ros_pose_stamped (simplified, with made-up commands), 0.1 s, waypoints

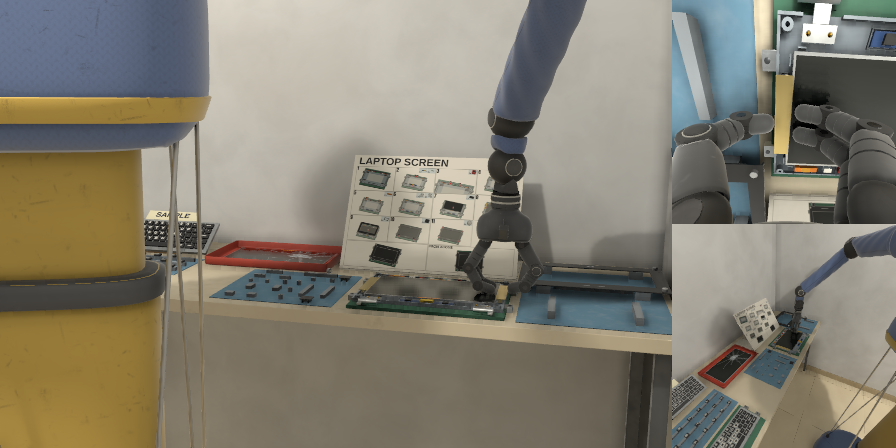R 426 -802 9, 0 0 -100, 40 92 1, 23, tips 0 -23 158, 15 22 160, -15 22 160. Base. Camera -1107 -268 442, 98 -12 -18, -12 -99 0
pose: {position: {x: 0.4259, y: -0.8023, z: 0.0095}, orientation: {x: 0.205, y: 0.979, z: 0.002, w: 0.001}}
gripper: {position: 0.0228}
thumb: {thumb_x: 0.0000, thumb_y: -0.0231, thumb_z: 0.1578}
index: {index_x: 0.0152, index_y: 0.0220, index_z: 0.1600}
middle: {middle_x: -0.0152, middle_y: 0.0222, middle_z: 0.1600}
base: {forward: 0.0000, left: 0.0000, turn_left: 0.000}

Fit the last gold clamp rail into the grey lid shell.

pose: {position: {x: 0.4190, y: -0.8190, z: 0.0136}, orientation: {x: 0.198, y: 0.980, z: 0.003, w: 0.000}}
gripper: {position: 0.0237}
thumb: {thumb_x: 0.0000, thumb_y: -0.0231, thumb_z: 0.1579}
index: {index_x: 0.0152, index_y: 0.0216, index_z: 0.1603}
middle: {middle_x: -0.0152, middle_y: 0.0219, middle_z: 0.1604}
base: {forward: 0.0000, left: 0.0000, turn_left: 0.001}
